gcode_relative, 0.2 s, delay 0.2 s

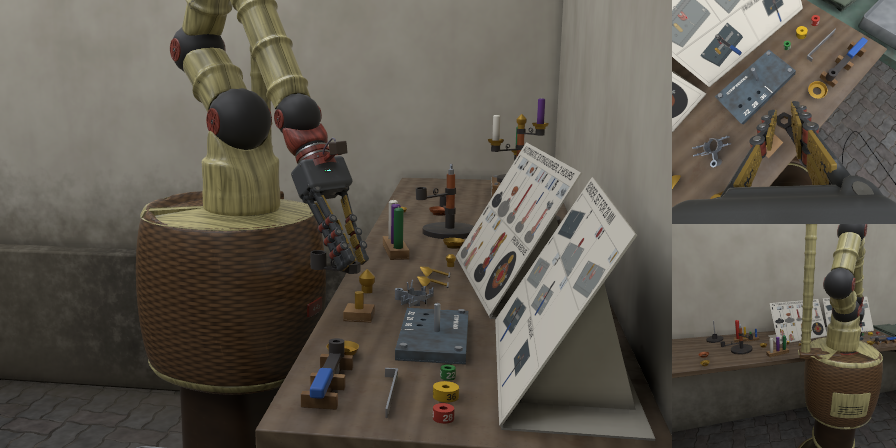R 366 -186 133, 52 -29 -80, -49 -87 0, 23. Camera 945 -1457 499, -42 88 -22, 90 43 -1

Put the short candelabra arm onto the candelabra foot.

G91 G1 X-4.4 Y10.3 Z10.1 A0.0 B-0.5 C3.2 S0.0
